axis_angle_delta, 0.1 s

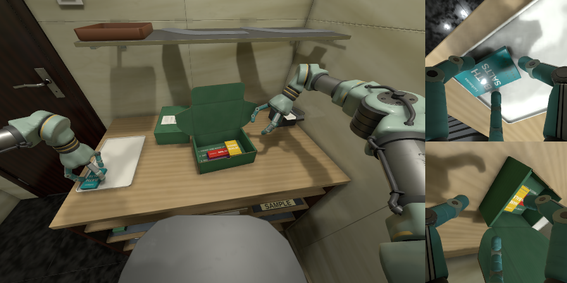R 614 -218 130, -16 49 -86, -25 82 51, 86, tips 0 -51 146, 44 26 146, -44 25 146. L 441 475 25, 0 0 -100, 100 5 0, 69, tips 0 43 146, 37 -21 146, -37 -21 146. Base. Head 0 43. Camera 109 1 517, 73 0 -69, 0 -100 0

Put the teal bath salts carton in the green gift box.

right position: 0.0 0.0 0.0; gripper: 8.6; thumb: 0.0 0.0 -0.1; index: 0.0 0.0 0.0; middle: 0.0 0.0 0.0
left position: 0.1 -0.6 -0.3; gripper: 7.7; thumb: 0.0 0.3 0.0; index: 0.4 -0.2 0.0; middle: -0.4 -0.2 0.0
base: 0.0 0.0 0.0
